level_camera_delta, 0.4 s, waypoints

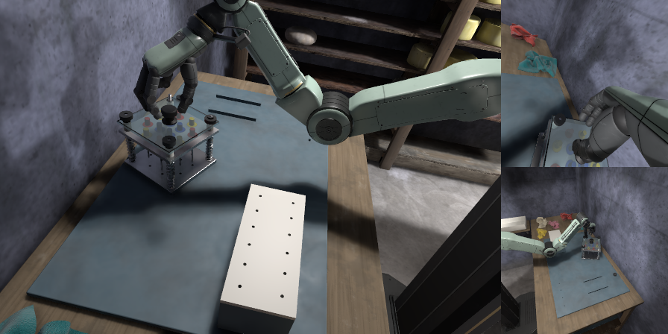R -130 401 632, -5 100 -3, -87 -6 -49, 39, tips 19 27 149, 30 85 150, 8 85 150, -13 48 80. Base. Camera 1493, 8 66 75, 99 -12 0

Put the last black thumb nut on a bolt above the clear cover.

R486515645501536500501t500500500m500500500r500500499 B500500500
